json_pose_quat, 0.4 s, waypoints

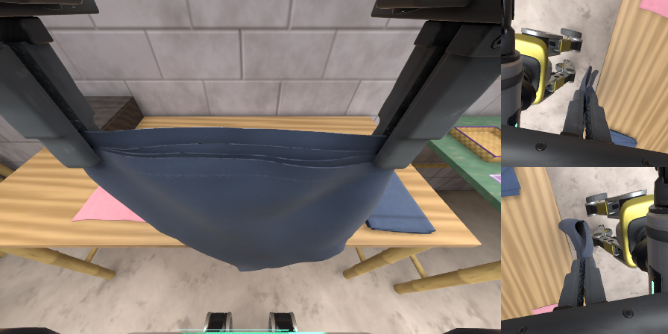R 216 -108 1250, -9 0 -100, -100 -1 9, 5. L 216 128 1252, -8 0 -100, 100 0 -8, 5. Base. Head 0 48. Camera 119 0 1335, 67 0 -74, 0 -100 0
{"right": {"position": [0.216, -0.108, 1.250], "rotation": [0.031, 0.709, -0.704, -0.032], "gripper": 0.005}, "left": {"position": [0.216, 0.128, 1.252], "rotation": [0.030, -0.707, -0.706, 0.028], "gripper": 0.005}, "base": [0.000, 0.000, 0.000], "head": [0.001, 0.839]}

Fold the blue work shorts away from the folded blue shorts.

{"right": {"position": [0.218, -0.109, 1.204], "rotation": [0.024, 0.709, -0.705, -0.023], "gripper": 0.007}, "left": {"position": [0.217, 0.127, 1.205], "rotation": [0.025, -0.706, -0.708, 0.023], "gripper": 0.007}}
